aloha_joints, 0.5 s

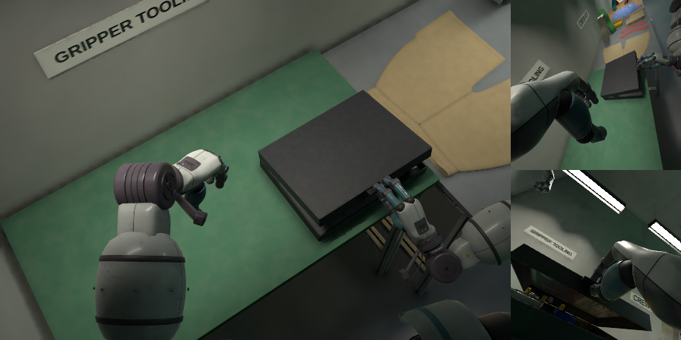R joints 73 34 -113 119 -75 -90 110, 556 51 127, 93 30 -21, 20 6 98, 6, tips 21 46 153, 29 71 154, 6 73 154. L joints 79 96 -39 110 116 -76 -24, 510 506 443, 0 0 -100, -74 67 0, 60, tips 22 -18 153, 30 -98 155, 6 -98 155. Torso joints 514. Base. Camera -41 510 1490, 48 -10 -87, -27 -96 -4
[1.376, 1.676, -0.680, 1.923, 2.025, -1.322, -0.424, 0.50, 0.022, -0.018, 0.153, 0.030, -0.098, 0.155, 0.006, -0.098, 0.155, 1.271, 0.596, -1.970, 2.069, -1.314, -1.570, 1.923, 0.05, 0.021, 0.046, 0.153, 0.029, 0.071, 0.154, 0.006, 0.073, 0.154, 0.514, 0.000, 0.000, 0.000]

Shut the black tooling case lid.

[1.374, 1.675, -0.682, 1.923, 2.024, -1.321, -0.424, 0.50, 0.022, -0.018, 0.153, 0.030, -0.098, 0.155, 0.006, -0.098, 0.155, 1.237, 0.572, -1.986, 1.995, -1.390, -1.614, 1.969, 0.00, 0.023, 0.056, 0.150, 0.029, 0.064, 0.152, 0.006, 0.072, 0.153, 0.515, 0.000, 0.000, 0.000]
